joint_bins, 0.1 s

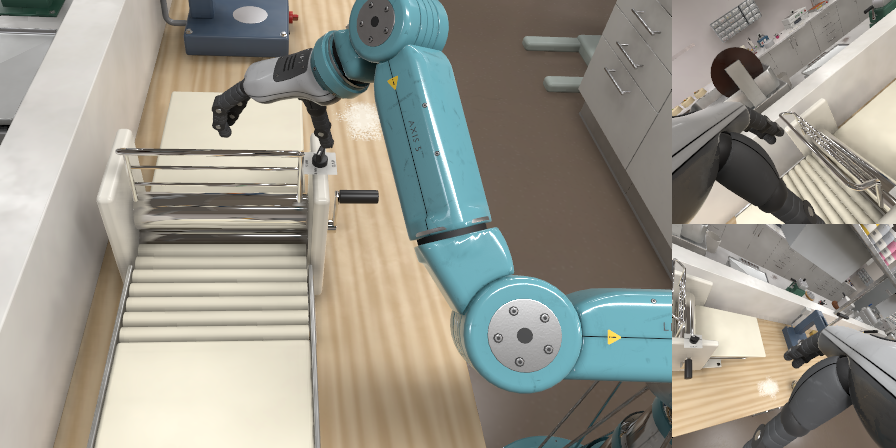R joints 132 -7 -83 52 -92 97 -121, 473 64 1494, 0 0 -100, 100 0 0, 96, tips 15 -12 123, 21 106 124, 4 106 125. L joints 78 44 -42 83 41 -94 57, 607 372 1311, 19 -13 -97, -81 -58 -8, 96, tips 15 12 123, 21 -106 124, 4 -106 125. Torso joints 468. Camera 213 758 1749, 41 -54 -73, -75 -66 7

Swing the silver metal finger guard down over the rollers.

128 128 128 127 128 128 127 255 128 128 128 128 128 128 128 128 128 131 124 124 127 124 128 130 255 128 128 128 128 128 128 128 128 128 128
